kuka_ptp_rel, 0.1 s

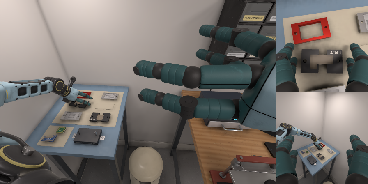R joints 71 20 -33 139 66 -66 119, 296 86 499, 26 96 -10, 96 -25 10, 112, tips 19 -66 131, 19 66 131, -19 66 131, -19 -66 131. L joints 29 95 -59 79 101 -30 91, 442 657 34, 49 16 -85, 31 -95 0, 112, tips 19 66 131, 19 -66 131, -19 -66 131, -19 66 131. Torso joints 674. Base. Camera 125 48 582, 65 41 -64, 53 -85 0

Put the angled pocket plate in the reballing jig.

; hold
